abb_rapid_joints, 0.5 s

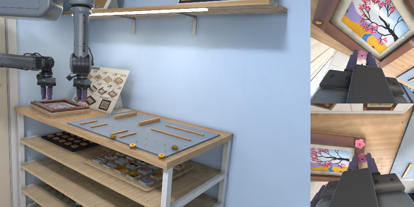R joints -5 2 -18 96 9 -91 35, 386 -147 86, 0 0 -100, -44 -90 0, 30. L joints -3 2 -32 94 5 -91 14, 357 56 86, 0 0 -100, -22 -97 0, 30. Torso joints 619. Base. Camera -1278 -668 402, 98 5 -18, 6 -100 6
T_ROB_R: MoveAbsJ [-5.0,2.0,-18.3,96.2,8.8,-90.9,35.4], vmax, fine, tool0;
T_ROB_R: g_MoveTo 29.7;
T_ROB_L: MoveAbsJ [-3.2,1.8,-31.7,94.4,5.0,-90.9,13.8], vmax, fine, tool0;
T_ROB_L: g_MoveTo 29.7;
Set_torso [618.5];
Set_base [0.0,0.0,0.0];

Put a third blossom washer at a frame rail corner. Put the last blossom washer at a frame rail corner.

T_ROB_R: MoveAbsJ [-8.1,7.1,-39.6,101.3,25.5,-90.5,62.9], vmax, fine, tool0;
T_ROB_R: g_MoveTo 0.0;
T_ROB_L: MoveAbsJ [1.1,-0.4,-13.0,89.3,-4.8,-90.7,-3.9], vmax, fine, tool0;
T_ROB_L: g_MoveTo 0.0;
Set_base [0.0,-0.1,0.0];
